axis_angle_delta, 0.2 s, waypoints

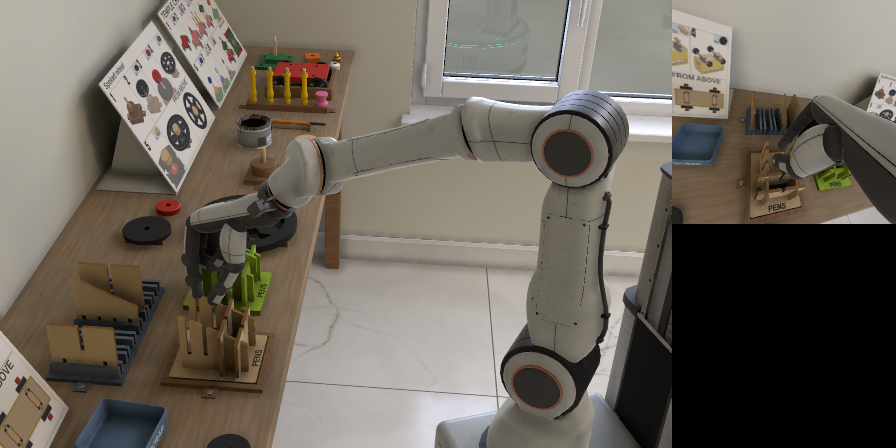R 509 -330 160, 26 15 -95, 67 -74 6, 1, tips 21 50 177, 22 83 178, 9 61 105, -14 57 94, -30 55 84. Base. Camera 635 891 1023, -23 -82 -52, -96 26 1

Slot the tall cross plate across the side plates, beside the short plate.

position: 1.1 0.0 0.5; rotation: -0.36 0.31 -0.88 5.7; gripper: 0.1; thumb: 0.0 0.0 0.0; index: 0.1 0.0 0.0; middle: 0.0 0.0 0.0; ring: 0.0 0.0 0.0; little: 0.0 0.0 0.0
base: 0.0 0.0 0.0
